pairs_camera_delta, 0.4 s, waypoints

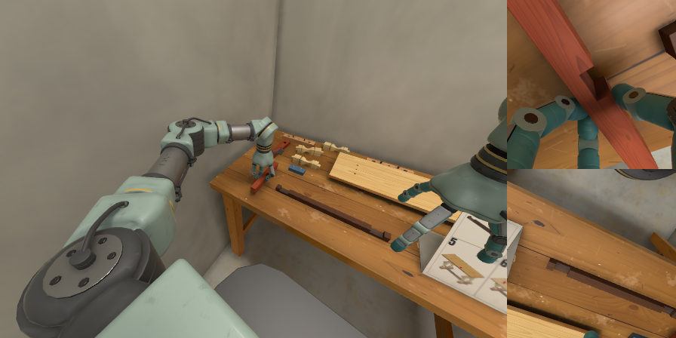R 339 118 330, 0 77 64, -79 -39 47, 142, tips 0 -82 147, 71 41 147, -71 41 147. L 36 34 782, -3 75 66, 83 39 -41, 14, tips 0 27 146, 4 -7 146, -6 -7 145. Base. Head 37 40. Camera 577, 0 -76 -65

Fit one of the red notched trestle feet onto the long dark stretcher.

R: position x=+0 y=+0 z=+0 rotation rx=+0.1 ry=+0.0 rz=+0.0 | L: position x=-18 y=-13 z=+13 rotation rx=+18.6 ry=-17.1 rz=+20.2 grip=+5 thumb thumb_x=+0 thumb_y=-27 thumb_z=-13 index index_x=-27 index_y=+21 index_z=-27 middle middle_x=+27 middle_y=+19 middle_z=-25 | base forward=+0 left=+0 turn_left=+0.0 | head pan=-0.1 tilt=+0.0
